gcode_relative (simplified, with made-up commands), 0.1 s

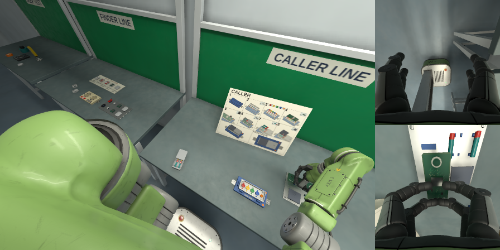R 549 -324 59, 1 5 -100, -100 0 -1, 16, tips 18 -16 131, 18 16 131, -18 6 130, -18 -6 130. L 62 596 96, 0 0 -100, 99 -11 0, 126, tips 18 74 147, 18 -74 147, -18 -74 147, -18 74 147. Base. Camera 97 40 746, 53 33 -78, 52 -85 0

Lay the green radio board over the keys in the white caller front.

T1 G91 G1 X-13.6 Y17.2 Z1.9 A0.0 B0.0 C0.0 S1.3
